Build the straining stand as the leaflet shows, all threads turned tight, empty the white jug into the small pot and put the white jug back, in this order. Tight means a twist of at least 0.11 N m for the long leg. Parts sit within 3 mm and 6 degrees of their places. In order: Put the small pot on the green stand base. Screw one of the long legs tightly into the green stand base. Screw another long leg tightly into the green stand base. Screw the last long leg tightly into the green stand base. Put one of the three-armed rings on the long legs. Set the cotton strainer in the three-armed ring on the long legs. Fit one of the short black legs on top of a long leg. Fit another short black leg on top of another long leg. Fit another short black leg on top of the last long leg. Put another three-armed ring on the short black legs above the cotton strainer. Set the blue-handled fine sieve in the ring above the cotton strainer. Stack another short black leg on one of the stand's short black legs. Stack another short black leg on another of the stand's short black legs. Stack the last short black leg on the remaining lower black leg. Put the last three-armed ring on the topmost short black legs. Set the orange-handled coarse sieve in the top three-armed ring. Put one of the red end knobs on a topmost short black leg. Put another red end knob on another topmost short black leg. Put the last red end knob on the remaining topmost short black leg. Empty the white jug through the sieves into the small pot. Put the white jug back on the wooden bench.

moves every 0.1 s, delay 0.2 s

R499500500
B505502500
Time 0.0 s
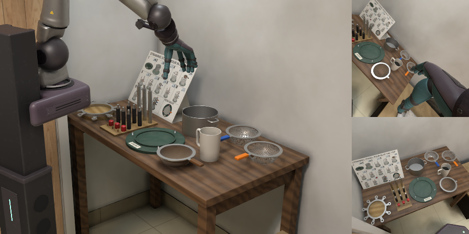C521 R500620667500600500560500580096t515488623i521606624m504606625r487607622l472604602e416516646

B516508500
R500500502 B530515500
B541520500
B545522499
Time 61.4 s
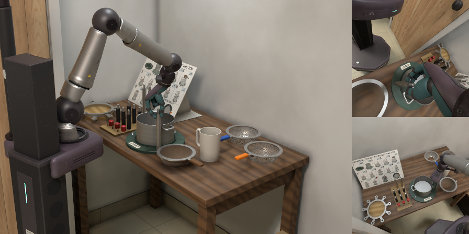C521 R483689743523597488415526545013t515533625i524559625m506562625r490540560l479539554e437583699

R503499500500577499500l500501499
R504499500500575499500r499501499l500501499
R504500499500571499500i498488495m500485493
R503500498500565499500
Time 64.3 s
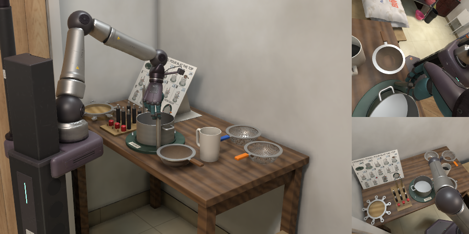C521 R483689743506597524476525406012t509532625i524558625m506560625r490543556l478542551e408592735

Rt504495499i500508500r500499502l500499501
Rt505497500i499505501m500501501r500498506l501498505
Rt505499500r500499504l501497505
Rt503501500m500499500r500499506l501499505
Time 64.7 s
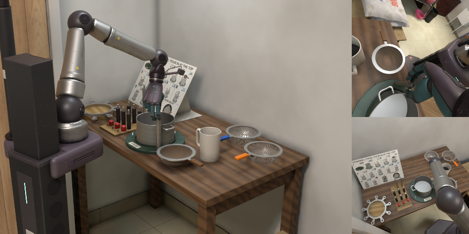C521 R483689743506597525476525406025t511526624i524565625m506567625r490542557l478541551e408592735

Rr500499505l500499504
Rr500498503l500500504
Rr500500502l500500502
Rr500500501
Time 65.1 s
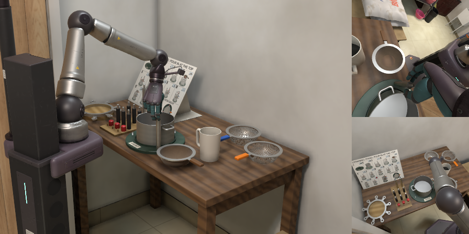C521 R483689743506597525476526406024t514527624i523566625m506566625r490541564l478539558e409592735

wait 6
R500495498
R500488499500499500500
R500477501500495500500
R500468505500488500500
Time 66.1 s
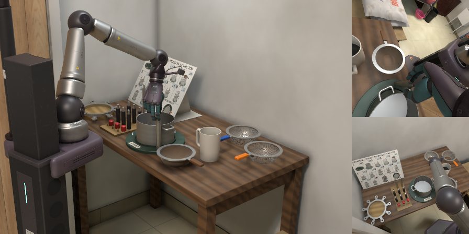C521 R483689743506597525476526406024t514527624i523566625m506566625r490540566l478539559e409592735

R498464514500475500500
R496466526500462500500
R494475539500451500500
R493484549499444499500
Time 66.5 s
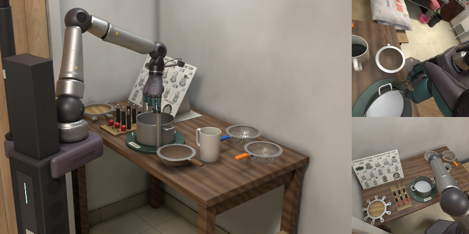C521 R483680745502597525488526404024t514527624i523566625m506566625r490540566l478539559e406588730

R492493556500440499500
R492497559500439499500
R491499560500439500500
R491500560500439500500
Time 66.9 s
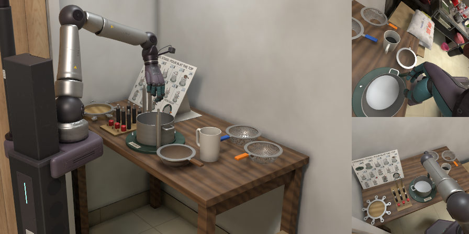C521 R480673760488597522546525415024t514527624i523566625m506566625r490540566l478539559e403585725

R491501561501439500500
R491501561501439500500
R491501561501439500500
R491501561501439500500
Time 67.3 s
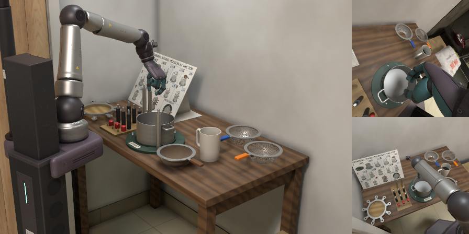C521 R477673780476597507591525466024t514527624i523566625m506566625r490540566l478539559e404585725

R491501560501439500500
R491502559502439500500
R492505555502442501500
R493507549501447501500
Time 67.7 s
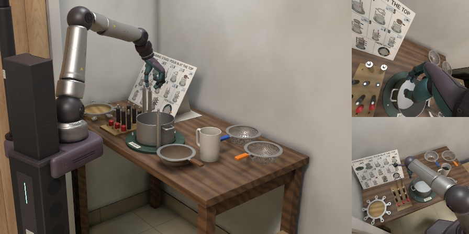C521 R474674800477597489590526534024t514527624i523566625m506566625r490540566l478539559e411587728

R495508537501458501500
R497508525501470501500
R499505512502484501500
R500503504
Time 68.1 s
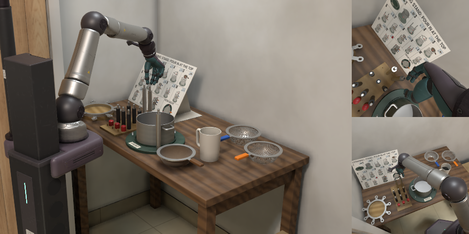C521 R472676818487596477553527581024t514527624i523566625m506566625r490540566l478539559e423593733

R500501500501498500500
hold
hold
hold
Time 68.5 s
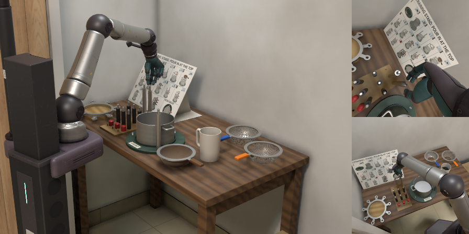C521 R472677821490597476540526588024t514527624i523566625m506566625r490540566l478539559e426595734

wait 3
R500502499
R500505499500500501500
R500512499
R500518498
R500523498
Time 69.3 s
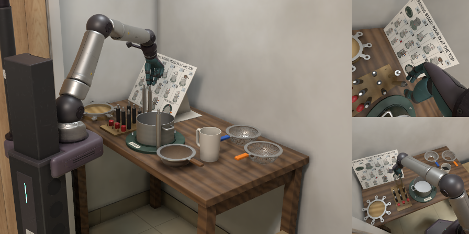C521 R472678821490597476540526588024t514527624i523566625m506566625r490540566l478539559e426595734

R499524498
R500520499
R500514499
R500507499
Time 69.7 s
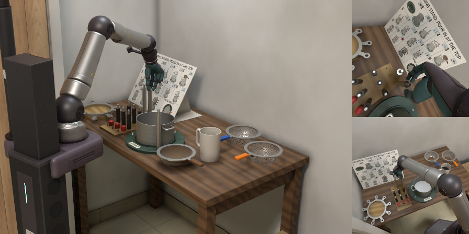C521 R472685821489596476540526588024t514527624i523566625m506566625r490540566l478539559e428597736

hold
hold
hold
Rt501504500i500495500m500495500
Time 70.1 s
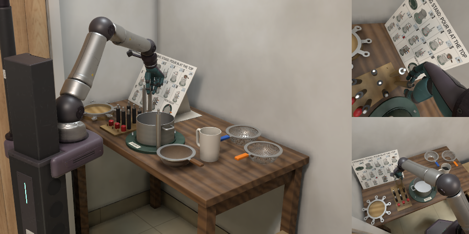C521 R472689821489597476540526588024t514527624i523566625m506566625r490540566l478539559e428598737

hold
Rt500504500i500494500m500495500
Rt500499500i500497500m500498500
Rt500504499i500498499m500499499
Rt501509497i499497498m500497498r500500497l501500498
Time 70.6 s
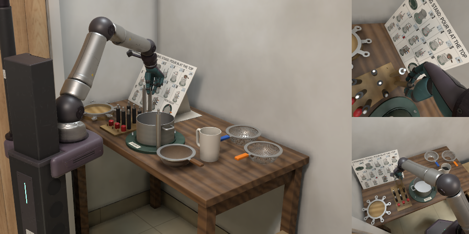C521 R472689821489597476540526588017t515529624i524561626m506561626r490540566l478539559e428598737

Rt501512497i499496498m500496498
Rt501510497i499495498r500500497l501501497
R500498498m500495498r500500497
R500496498t501506499i500496499m500496499l501500498
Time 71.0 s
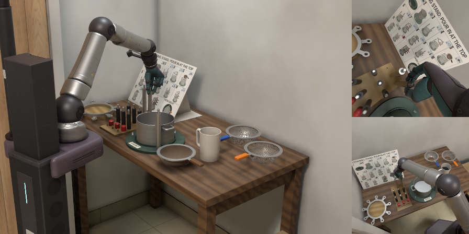C521 R472689821489597476540526588015t515531624i523561625m506561625r490540563l479539557e428598737

R501493498500498500500r500500497l500500498
R502489497501495500500l500500498
R505486494501489500500r500501497l500500498
R508485489501481500500
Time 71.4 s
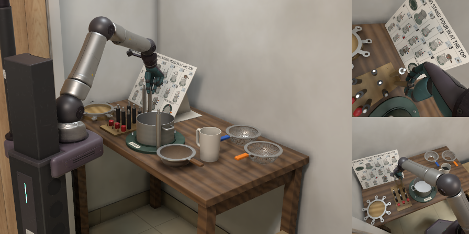C521 R472688821490597476539526588015t515531624i524561625m507561625r490540560l479540555e428597736

R513485484501472500500t501507498l500501498
R517486479501462501500t501508498r500501499
R521489474502453501500t501509497i499495498m499496498
R525493470502446501500i499494498r499501499l500501499e542512481
